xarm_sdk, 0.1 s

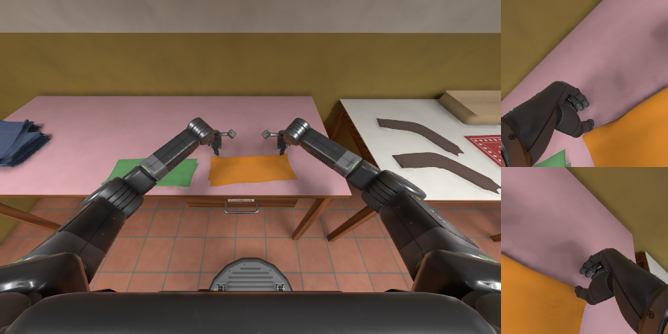R 611 -141 841, -1 0 -100, 100 0 -1, 26, tips 15 26 124, 21 67 126, 4 68 126, -13 68 122, -27 70 109. L 612 152 840, -2 0 -100, -100 0 2, 27, tips 15 -26 125, 21 -68 125, 4 -68 125, -12 -68 122, -28 -69 109. Base. Head 0 52. Camera 78 0 1411, 60 0 -80, 0 -100 0
right.set_servo_cartesian([611.4, -141.2, 840.6, -179.4, 0.2, 89.9])
right.set_gripper_position(234)
right.move_thumb(15.1, 26.3, 124.2)
right.move_index(21.1, 67.4, 125.6)
right.move_middle(3.9, 67.9, 125.7)
right.move_ring(-12.6, 67.8, 121.6)
right.move_little(-27.4, 69.8, 109.4)
left.set_servo_cartesian([612.1, 152.2, 839.9, 178.9, 0.1, -90.0])
left.set_gripper_position(237)
left.move_thumb(15.1, -25.9, 124.6)
left.move_index(21.0, -67.6, 125.1)
left.move_middle(3.8, -67.6, 125.4)
left.move_ring(-12.2, -68.0, 121.6)
left.move_little(-28.1, -69.4, 109.1)
base.move(0.0, 0.0, 0.0)
head.move(0.0, 51.6)

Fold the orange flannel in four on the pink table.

right.set_servo_cartesian([615.5, -141.2, 841.4, -179.8, 0.2, 89.9])
right.set_gripper_position(233)
right.move_thumb(15.2, 26.4, 123.9)
right.move_index(21.2, 67.8, 125.3)
right.move_middle(4.0, 67.8, 125.7)
right.move_ring(-12.6, 68.1, 121.8)
right.move_little(-27.0, 69.9, 109.4)
left.set_servo_cartesian([616.3, 152.2, 840.6, 179.9, 0.1, -90.0])
left.set_gripper_position(234)
left.move_thumb(14.9, -26.0, 124.6)
left.move_index(21.0, -67.5, 125.1)
left.move_middle(3.7, -67.6, 125.5)
left.move_ring(-12.1, -68.2, 121.8)
left.move_little(-28.1, -70.2, 109.6)
head.move(0.1, 51.6)
